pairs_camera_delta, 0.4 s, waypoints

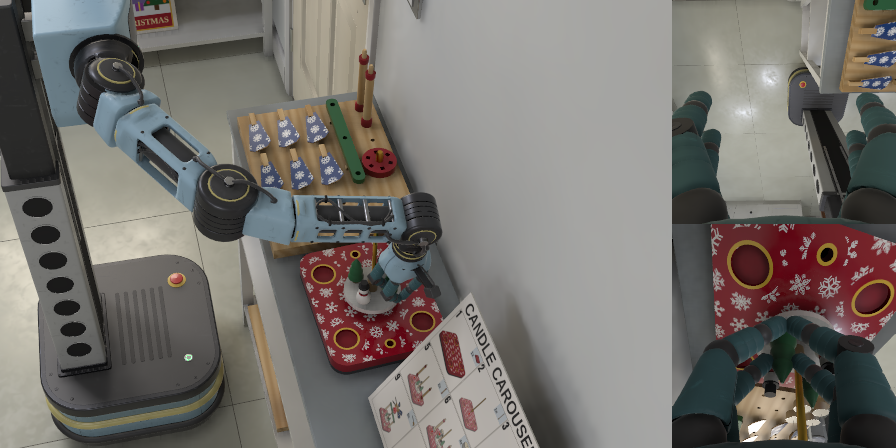R 106 111 1715, -11 53 84, -85 38 -36, 0, tips 19 -4 130, 19 9 131, -19 14 131, -19 -17 131. L -155 -559 1994, -4 65 76, 23 75 -63, 112, tips 19 66 131, 19 -66 131, -19 -66 131, -19 66 131. Base. Camera 1475, 4 -65 -76

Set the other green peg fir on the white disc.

R: position x=+0 y=+4 z=+5 thumb thumb_x=+0 thumb_y=+2 thumb_z=-1 index index_x=+0 index_y=-3 index_z=-2 middle middle_x=+0 middle_y=-5 middle_z=-2 ring ring_x=+0 ring_y=+5 ring_z=-1 | L: position x=+0 y=+0 z=+0 rotation rx=-0.1 ry=+0.1 rz=+0.0 | base forward=+0 left=+0 turn_left=+0.0
